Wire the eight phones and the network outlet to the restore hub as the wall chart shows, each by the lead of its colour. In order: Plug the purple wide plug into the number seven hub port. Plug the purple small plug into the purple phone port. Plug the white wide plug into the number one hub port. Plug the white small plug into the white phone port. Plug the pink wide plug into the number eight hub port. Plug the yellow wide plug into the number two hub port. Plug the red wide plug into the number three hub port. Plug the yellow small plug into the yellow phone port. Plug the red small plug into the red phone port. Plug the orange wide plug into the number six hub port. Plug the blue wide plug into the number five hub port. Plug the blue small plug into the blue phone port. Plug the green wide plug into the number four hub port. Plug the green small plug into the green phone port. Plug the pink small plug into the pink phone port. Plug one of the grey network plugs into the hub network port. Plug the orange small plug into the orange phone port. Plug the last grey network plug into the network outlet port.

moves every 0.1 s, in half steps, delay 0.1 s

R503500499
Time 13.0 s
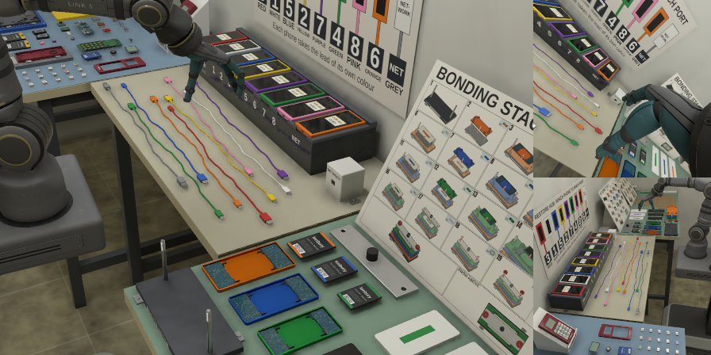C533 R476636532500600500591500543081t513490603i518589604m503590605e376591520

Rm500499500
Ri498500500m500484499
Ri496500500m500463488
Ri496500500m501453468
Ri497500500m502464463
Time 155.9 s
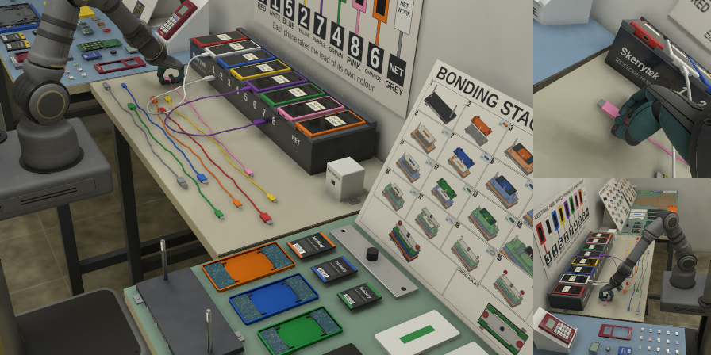C533 R432704688487598517590505543000t515532590i516546591m505536562e394608610

Ri504482487m500500497
Rt503518488i504484488m500500497
Ri504483488
Rt503519487i504482487m500500497
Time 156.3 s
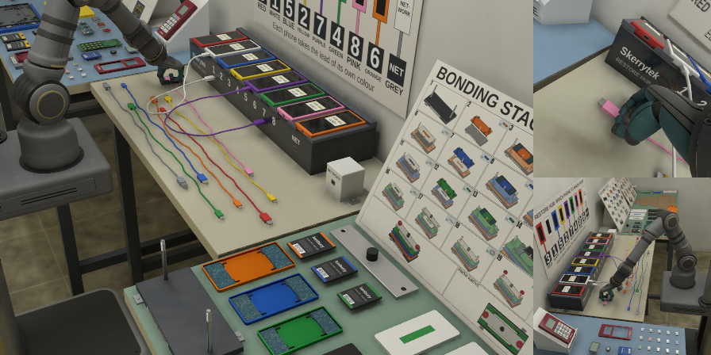C533 R432704688487598517590505543000t515533590i516545591m505536559e394608610

R500496500t503517488i504484488
R501488498t503519486i504482486m500500497
R504472489t503518488i504483488
R507452474500502500500t502514491i503487491m500500498
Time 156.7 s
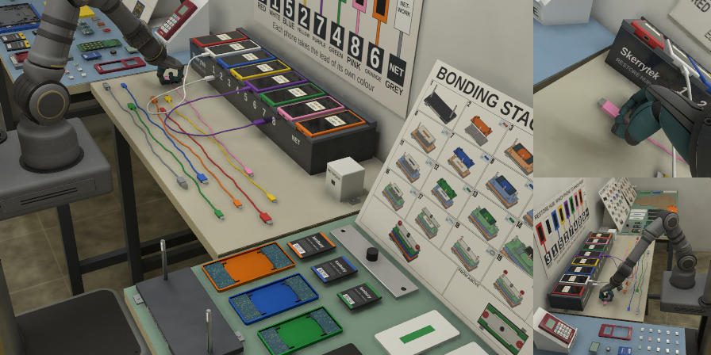C533 R432703688487598516590505543000t515533590i516545591m505537555e393608609

R498432455500508500500t501510495i502491495m500500498
R482416437500514500500m500501498
R467408424500520500500t501510495
R457404417500524500500t501509495i502492495m500501500
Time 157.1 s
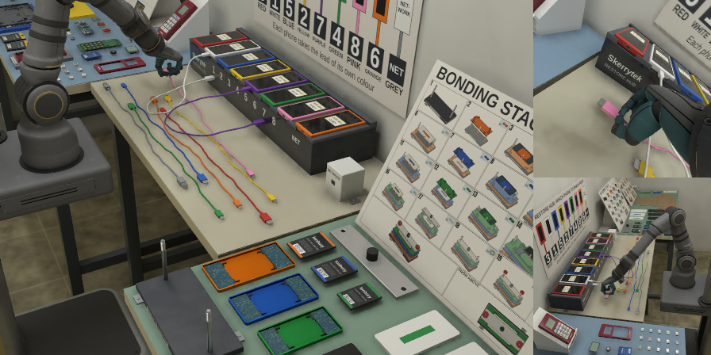C533 R431692681488598517592505539000t515533591i516545592m505537553e382603598

R460408407500530500500t500506497i501495497m500500502
R470414398500534500500t500504498i501496498m500500503
R492430388502542501500m500499504
R513448379502550501500m500499504
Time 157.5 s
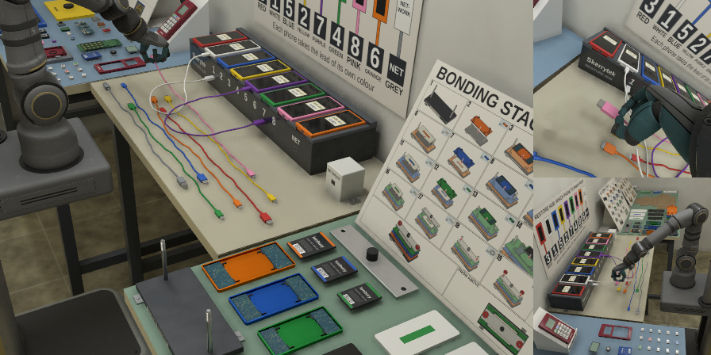C533 R425676665492598520597504522000t515532591i516545592m505537555e360603585

R536468374500556500500
R552484373500560500500m500500502
R563494375499562497500
R567498375499562497500
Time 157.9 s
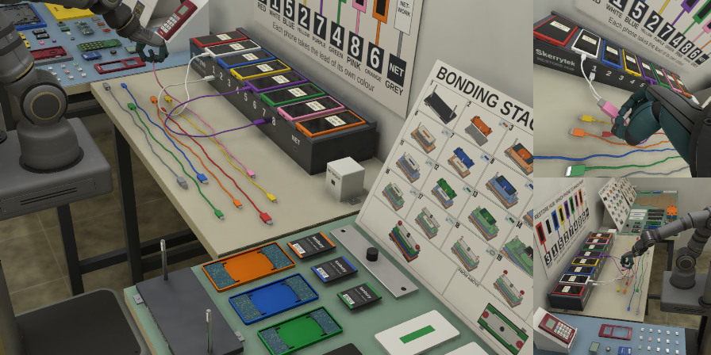C533 R429671647498597523600504495000t515532591i516545592m505536558e351606580

R567500375499562497500
R567500375499560497500
R567500375499560497500
R566500377499560497500
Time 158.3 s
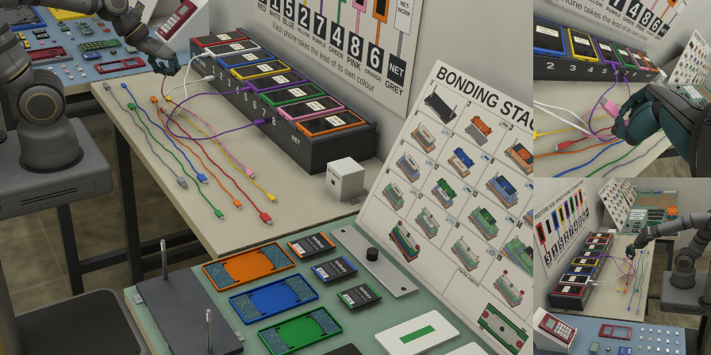C533 R441671626507597522592503460000t515532591i516545592m505536558e347607583

R570502379499560497500
R572506382499560497500
R584518394497556498500
R595534411497550498500
